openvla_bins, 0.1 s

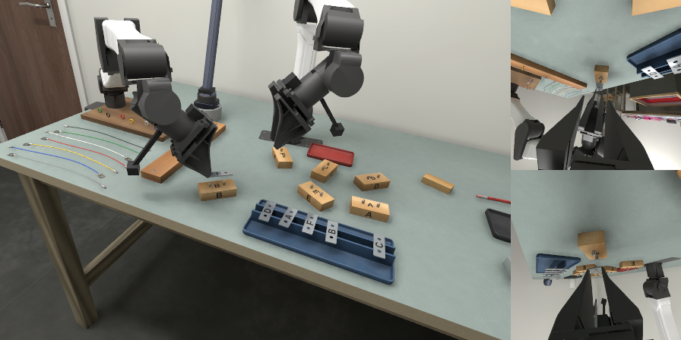R -108 2 643, 66 52 54, -32 -45 83, 19. L 48 -65 655, -76 60 25, 15 54 -83, 36. Camera 420, 9 -84 -54

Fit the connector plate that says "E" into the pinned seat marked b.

128 129 129 128 127 127 30 129 128 128 128 128 128 122
